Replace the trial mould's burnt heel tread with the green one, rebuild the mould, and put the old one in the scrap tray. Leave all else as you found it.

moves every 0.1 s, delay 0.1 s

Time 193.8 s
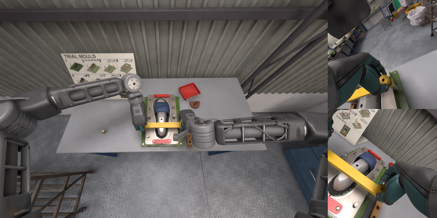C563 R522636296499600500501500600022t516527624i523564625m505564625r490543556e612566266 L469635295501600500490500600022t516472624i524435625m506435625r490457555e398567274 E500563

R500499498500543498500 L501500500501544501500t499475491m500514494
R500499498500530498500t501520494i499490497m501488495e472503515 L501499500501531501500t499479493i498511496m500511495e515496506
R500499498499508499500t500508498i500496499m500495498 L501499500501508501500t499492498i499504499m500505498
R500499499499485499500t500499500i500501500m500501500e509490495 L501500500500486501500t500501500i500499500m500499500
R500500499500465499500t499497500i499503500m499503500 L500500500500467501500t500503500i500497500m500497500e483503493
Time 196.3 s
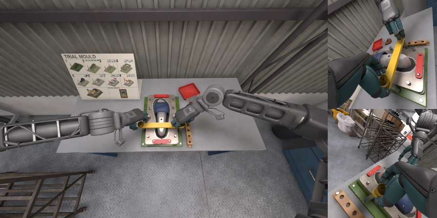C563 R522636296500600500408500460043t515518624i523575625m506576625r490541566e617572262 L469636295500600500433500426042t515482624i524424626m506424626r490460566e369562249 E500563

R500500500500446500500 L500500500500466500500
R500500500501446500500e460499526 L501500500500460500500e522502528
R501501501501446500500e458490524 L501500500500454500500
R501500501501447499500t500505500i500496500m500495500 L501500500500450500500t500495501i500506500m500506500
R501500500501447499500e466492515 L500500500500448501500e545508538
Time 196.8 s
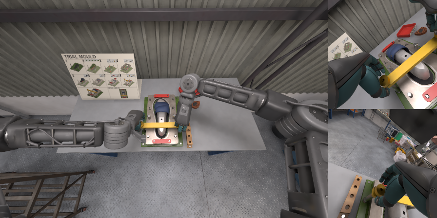C563 R522636296499600499485499401043t515518624i523575625m506576625r490541566e597574276 L469636295500600500495500400042t515482624i524424626m506424626r490460566e379565260 E500563

R500501500501453500500i500495500m500495500e472487511 L500500499499453501500t500495500i500506500m500506500
R500500501500464500500t500503500i500496500m500495500 L501500500500463501500t500494500i500506500m500506500
R501500501500477499500t500503500i500496500m500495500e487486503 L500501500500477501500t500494500i500506500m500506500e520502513
Ri500496500m500495500 L500501499500490500500t500500499i500506500m500506500
Rt500503500i500496500m500495500 Li500506500m500501500
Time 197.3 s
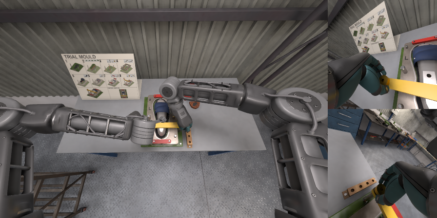C563 R522636296500600499557499418030t515523624i523569625m506568625r490541566e583568281 L469636295500600500565500424027t515475625i524433626m507433626r490460566e397568274 E500563

R499500499500500500500t500503500i500496500m500499500 Lt501491498i499503499m500504498
Rt500501500i501500500 Lt502479495i499507497m499508496r500500498
R500500500500506500500t500510498i499495499m500494498r500500499 L501500499499506500500t503471491i498513495m499514494r500500497
R500500500500517500500t501520495i499491497m500489496r500500497 L500500500499517500500t502475493m499513495
R500500500500530500500e515503495 L500500500500530500500r500500497e477488486
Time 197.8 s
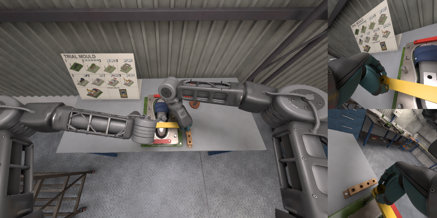C563 R522636296500600500556500417026t515525624i524566625m506566626r490541566e583567281 L469636295500600500564500423023t516472624i524435625m506434626r490460564e397568274 E500563

R500500500500543500500t503520494i499490497m499490496r500500497 L500500500500543500500r500500497
R500500500500550500500m499490496r500500497e533504488 L500500500500550500500t501474490i498514495m500514494
R500500499500553500500t504522493i498489497m499488496 L500500499500552499500t502472490r500499497
R500500499500554500500t504525492i498487496m500487495r500500497 L500500499500549499500i497514495
R501500499500554500500t505527490i497486495m500486494r500500497e541496475 L500499499501542499500t502472490r500499497e472495468
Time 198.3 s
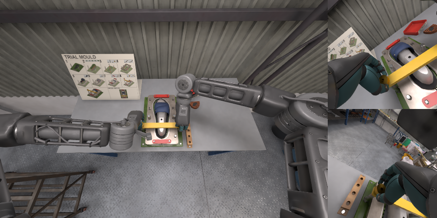C563 R522637296500600500480500402023t514527624i524565625m506564625r490541561e597570276 L469637295499600499490499400022t515473624i525437625m506435625r490460560e379564260 E500563

R501500499500553500500t505528490 L500499500500536499500
R501500499500553500500i497487496r500501497 L500499500500532499500
R501500499500552500500 L500499500500528499500r500499498
R501500499500548500500e525484475 L500500500500524500500
R501500499500544500500r500501499e517474480 L500499500500522500500
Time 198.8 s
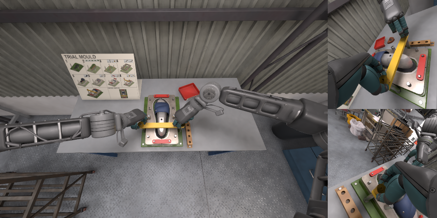C563 R522637296501600500407500464022t514527624i523564625m507564625r490542557e617568262 L469636294500600500430500428022t515473624i524436625m507435625r490458557e370561249 E500563

R501500498500538500500 L500499500500521500500e500491499
R500500498500532500500 L500499500500521500500
R500500498500528500500e506491492 L500499500500522500500
R500499497500525500500e507504493 L500500500500525500500e502507504
R500500497500522500500 L500500500500528500500
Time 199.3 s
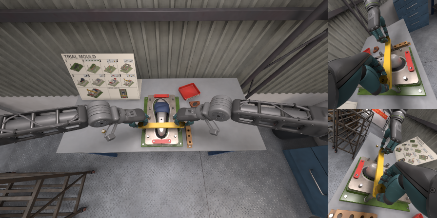C563 R522636296500600499405500532022t514527624i523565625m507564625r490542556e623558254 L469636294499600499408499462022t515473624i524436625m507435625r490458556e370558249 E500563

R500500498500521499500 L500500500500532500500
R500499498500522499500 L500500500500538499500
R499499498501522499500t507527490i498485495r500501500 L500500500500543499500t501472489i498513495r500499500e517511522
R499499498501524499500 L500500500500548500500
R499499498500526500500 L500500500500552500500
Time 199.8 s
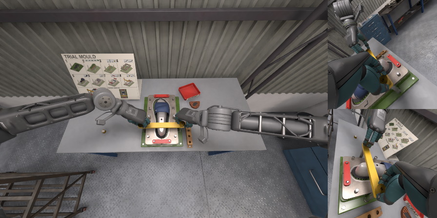C563 R523637296500600500427500568022t514527624i523565625m507564625r490543556e624561254 L469636294500600500403500525022t516473624i524436625m507435625r490458556e375564256 E500563

R499499498500530500500 L500500499500554500500e536505533
R499499498500535499500 L500500499500554500500
R499500498500541499500 L500499499500555500500e541499529
R499499498500548499500e462505534 L500499499500555501500
R499499498500551499500e453502536 L500499499500554501500
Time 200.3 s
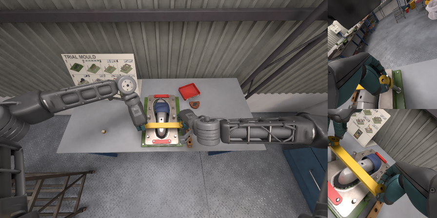C563 R523637296499600499480501598022t516527624i524565625m507564625r490543556e617566262 L469636294501600500469500595022t516473624i524436625m507435625r490457556e393567271 E500563

R498500499500551499500e451502533 L500499499500553501500
R498499499500544499500 L500499499500545501500t500472490i498513496
R498499499500532499500t504523493i498487496m499489496e469503516 L500499499500533501500t499476492i499511497m499512495
R499499499500510499500t501510498i499495499m499495499 L500499499500511501500t500490497i499505499m500505498
R499499499500487499500t500499500i500501500m500501500 L500499499500487501500t500501500i500499500m500499500
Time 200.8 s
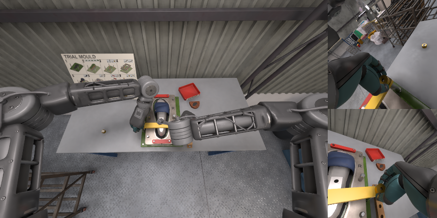C563 R523637296499600499559501580022t516527624i524565625m507564625r490543556e596568276 L469637295501600500551500586022t516473624i524436625m507435625r490457556e407565279 E500563

R499499499500467500500t500497500i500503500m501503500e525490486 L500499498500467501500t500503500i499497500m500497500
R499500499500454500500t500495500i500504500m501505500e537486477 L500500499500455501500t501504500i500495500m500496500e476503490
R499500499500448500500t499490499i500509499m500511499r500498504 L500501500500449501500t500509500i499490500m500490500r500502504
R499500499500448501500t499493500i500509499m500510499r500499505e543493466 L499500500500447501500i500490500m500492500r500501505e465502479
R499500499500453501500t499496500i500506499m499507499r500499505 L499501499500446500500t500505500i500494500m500495500r500501505
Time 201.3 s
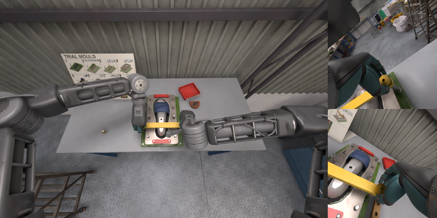C563 R522636296501600499502501600034t516522624i524571626m507570626r490543557e610563267 L469636295500600500492500600033t516478624i524430625m507429626r490457556e398566275 E500563

R500500500500459501500i500501500m500501500r500499505 L499501500500446500500t500501500i500499500r500501506e461499472
R500500500500466501500t500501500r500499505 L499500500500447500500t500499500
R500500501500470501500r500499504 L499500501500447500500r500501504e465494467
R500501500500473500500 L500501500500449500500
R501500500500475500500r500499501e502489495 L500500499501451500500e477487472
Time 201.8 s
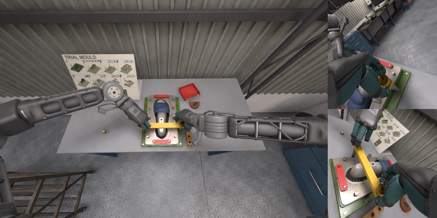C563 R522637296500600500434500575043t515518624i524576625m507576625r490541565e622560255 L469637295499600500411499545043t515482624i524425625m507424626r490459565e378566260 E500563

R501499500500476500500 L500499500501456499500e485481478
R500500501500478500500 L500499500500464499500
R500500501500479500500 L500499500500470500500
R500500501500477500500e500507502 L501500499500473500500e495498493
R500500500500474500500e502521503 L501500499500476499500e494508493
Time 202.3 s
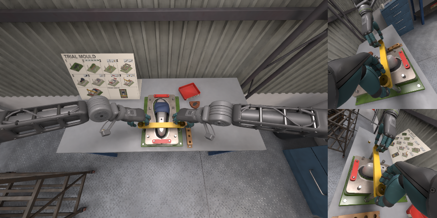C563 R522636296500600500408500540043t515518624i524576625m507576625r490540566e622555254 L469636295499600500404499471042t515482624i524425625m507424626r490460565e371557249 E500563

R500501499500471500500e500530505 L500501500499479500500
R500500500500465500500e497536508 L500500501500479500500
R500500501500458500500e488534514 L500500501500477500500e499504500
R500500500500452501500 L500499500500475500500
R500500500500448501500 L500499500500473500500
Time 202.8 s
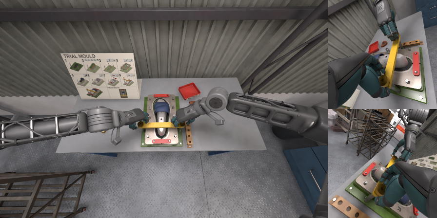C563 R522636296501600500402501480043t515518624i524576625m507576625r490540566e620570258 L469636294500600500425500434042t515482624i524425625m507424626r490460565e369560248 E500563

R500500500500446500500e465505529 L500500500500470500500
R500501500500446500500 L500500501500467500500
R500501501501446500500e460498526 L500500501500462500500
R501501500501447500500e459491524 L500501500500454500500
R501500501501447499500t500504500i500496500m500496500 L501500499500449501500t500495500i500505500m500506499
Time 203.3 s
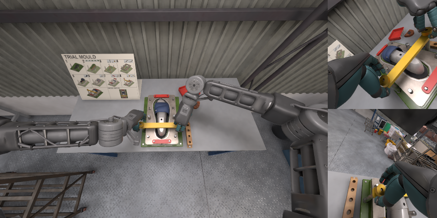C563 R522637296499600499464499407043t515518624i524576625m507576625r490540566e601575273 L469636295500600500475500403042t515482624i524425625m507424626r490460566e375564256 E500563

R501500501501447499500e464492516 L501500499500448501500e545508539
R500500500501452499500i500496500m500495500e471487512 L501500500500452501500i500505500m500506500
R500500501501462499500t500503500i500496500m500496500e478481507 L500501500500462501500t500496500i500505500m500505500
R501500500500476500500t499503500i500496500m500496500 L500501499499476500500i500505500m500504500e521500512
R500500500500489500500i500496500m500496500 L500500499499489500500t500496500i500505500m500505500
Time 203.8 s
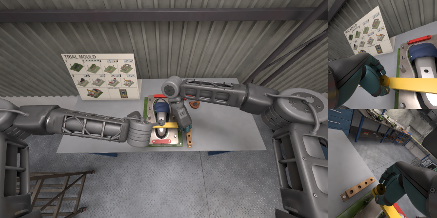C563 R522637296500600500551500414034t516522624i524571625m507571625r490540566e584568281 L469636295500600500559500419031t515477624i524431625m507431625r490460566e395568273 E500563

Rt500503500i500496500m500496500 Lt500496500i500501500m499500500
Rt500503500i500496500m500496500 Lt500496500i500499500m500499500
Rt500504500i500501500m499500500 Lt500492498i499506498m500504498
Ri500499500m499499500 Lt501483495i498513497m500511496r500500497
Rt501515496i499494498m499494497r500501498 Lt502479493i498516496m499514495
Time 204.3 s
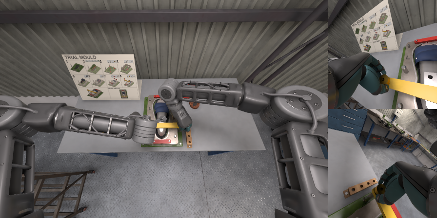C563 R522638296500600500559500419027t515525624i524566625m507566625r490540566e583568281 L469637294500600500566500425026t515473624i524432626m506432625r490460566e397568274 E500563

Rt502524492i498488496m500488495r500500497 L500501500r500500497
Rt503526491i498487496m500486495 Lt502478493r500500497
Rt503526491i498487496m500486495r500500497
Rr500500497 Lt502475491i498515495m500511496r500500497
Lt502473491i498516495m500512496r500499497
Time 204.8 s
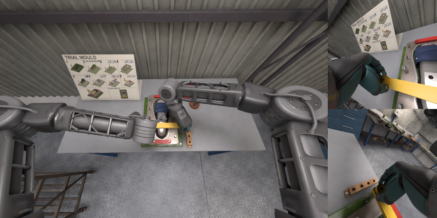C563 R522638296500600500559500419023t515527624i524565625m506565625r490540563e583568281 L469638295500600500566500425022t515473624i524434626m505436625r490459561e397568274 E500563

R500499500500501500500r500500497 L500501500500501500500
R500499500500510500500 L500501500500510500500m500512495r500499497
R501500499500522500500 L500501499500522500500
R500500499500536500500r500501498e518504494 L500501499500536500500e472489482
R500500499500547500500 L500501500500547499500t503473490r500499499
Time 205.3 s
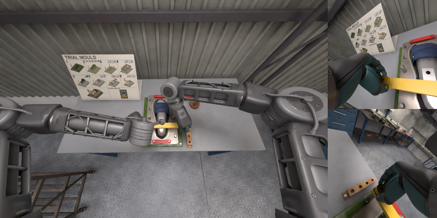C563 R522638296500600500545500411023t515527624i524565625m506565625r490540559e585569280 L469638295500600500554500416022t515472624i525435626m505436625r490458557e394567272 E500563

R500500499500552500500e533504485 L500501499500552499500e456491463
R501500499500553500500r500501498 L500500499500552500500
R501500499499553500500e540499479 L500500499500546500500
R501500499499553500500 L500500499500540499500
R500500499500553500500 L500500499500535499500e484493479
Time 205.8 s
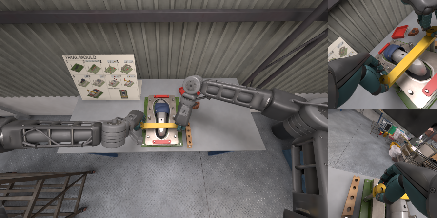C563 R522638296500600500453500412023t515527624i523565625m506565625r490542556e603570272 L469638295499600500468499405022t515472624i525434626m505436625r490457556e374563255 E500563

R500499499500553500500 L500500499500530499500
R500499499500550500500 L500500499500526499500
R500499498500547500500e523481476 L500500499500524500500
R500499498500542500500e514474483 L500500499500522500500e498499497
R500499498500535500500 L500500499500521500500i497517494
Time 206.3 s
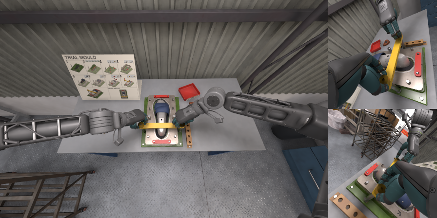C563 R522638296500600500401500488023t514527624i523565625m506565625r490542556e620566258 L469638295500600500422500437022t515472624i525434626m505436625r490457556e370559248 E500563

R500499498500530500500 L500500499500521500500t502481494i497513496m501508497r500499500
R500499498500527500500e505495493 L500500499500523501500t502480493i497514495m501509496
R500499498500523500500e506505494 L499501499500526501500t502482494i497513496m501508497
R500499498501521499500 L499501499500529500500
R500499498501521499500 L499501499500534500500t502480494m500509497
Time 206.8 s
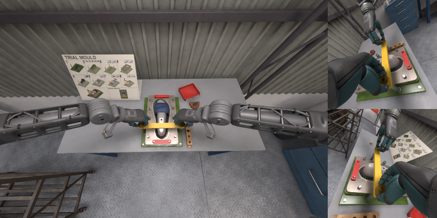C563 R522638296499600499412500547023t514528624i523565625m506566625r490542556e624561253 L469638295500600500402500480022t515472624i524434626m506435625r490456556e371561251 E500563

R500499498500522499500 L499501499500541500500t503477493i498515495m500510496
R500499498500523499500 L499501499499546500500t503474491i498517494m499512495e520511525
R499499499500525499500m499485494r500501500 L499501499499549501500
R499499499500528499500 L499501499500552501500e533505532
R500499498501532499500 L499500499500554500500i497517494
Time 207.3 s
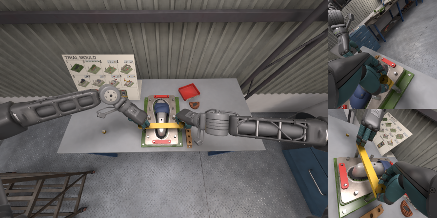C563 R522638296499600499436500577023t514528624i523565625m506566625r490542556e623565254 L469638295500600500413500550022t515472624i524434626m506435625r490456556e379566261 E500563

R500499498501537499500 L499500499500554500500e537501528
R499499499500544499500e470506530 L499501499500554500500
R499499499500550499500 L499500499500554500500
R499499499500552498500e453503536 L499500499500553500500e534494517
R500499499500549498500 L499500500500549501500
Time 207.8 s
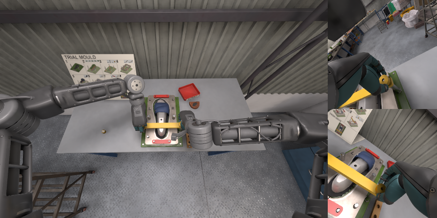C563 R522638296498600500507500600023t515528624i524565625m506566625r490543556e611569267 L469637295501600500497500600022t514472624i524435625m505436625r490456556e399567275 E500563

R500499499500539498500e463500522 L499500500500539501500
R499499499500524499500t501517495i499492498m500490496e475491513 L499500500500524500500t503482495i498511497m500508498e509497503
R499499499500501499500t499504499i500498499m500498499 L499500500500500500500t501496499i500503499m500502499
R500499499500479499500t499499500i500502500m500502500 L499500500501478500500t500502500i500498500m500499500
R500499499500461500500t499496500i500503500m500504500e530486483 L499501499501461500500t501503500i500496500m500497500e480503491
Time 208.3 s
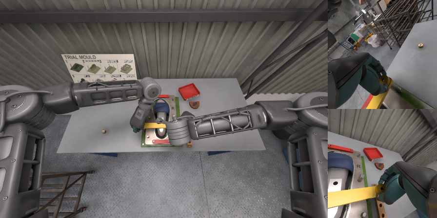C563 R522638296500600500554500584024t516527624i524567625m506567625r490543556e598567275 L469637295500600499546501589024t513473624i524434626m505435625r490456556e407565278 E500563

R499499499500450500500t499493500i500506500m500506500r500500501 L500501500500450500500t501506500i500493500m500494500r500501501
R500500500500447500500t499490500i500510500m500509500r500498505e544489468 L500500500500445500500t502508500i500491500m500489500r500502505e466503483
R500500500500449500500t500493500i500507500m500506500r500499505 L499500499500445500500i500494500m501492500r500503506
R500499500501455500500t500497500i500503500r500499505 L499500500500445500500t501503500m501496500r500502507
R500500500501461501500r500499505e522493477 L500500500499445499500r500501505e462498470
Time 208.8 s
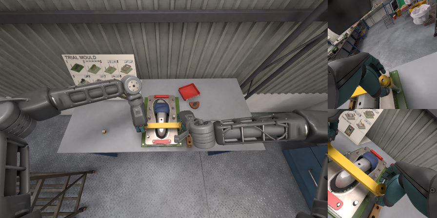C563 R522638296500600499477501597043t515518624i524576625m506576625r490542560e615562263 L469638295499600501465499594041t515482624i524425625m506425625r490459560e393567272 E500563

R500500500500467501500r500499505 L500499500500446499500r500500504
R501500501500471500500r500499504 L500499501500447499500e466492467
R500500500500474500500 L500500500500449499500
R500500500500476500500 L500499500500453500500e480483475
R501500501500478500500 L501499500500460499500
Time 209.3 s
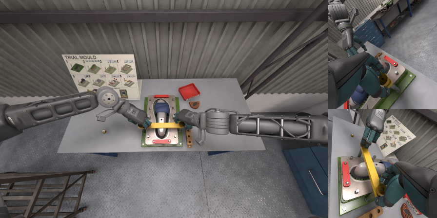C563 R522638296500600500425500566043t515518624i524576625m506576625r490540566e622558255 L469638295499600500402499521042t515482624i524425625m506425625r490459566e375564256 E500563

R501500501500479500500 L501499500500467499500e495481489
R500500500500480500500 L500500499500471500500e498486493
R500500501500478500500e500509502 L501499499500475500500e494499493
R500500501500475500500e503524502 L500499499500479500500e494511494
R500500499500472500500e503531503 L500500500500481500500e495517495
